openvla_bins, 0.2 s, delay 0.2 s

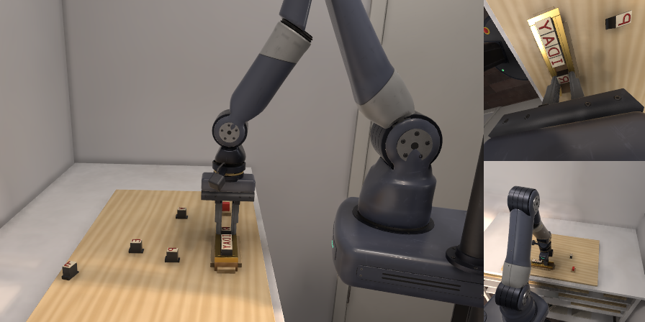R -34 147 914, -5 95 29, -100 -4 -6, 21. Base. Camera 1269, 4 -96 -29

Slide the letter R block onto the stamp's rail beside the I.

128 128 125 128 128 128 0 128 128 128
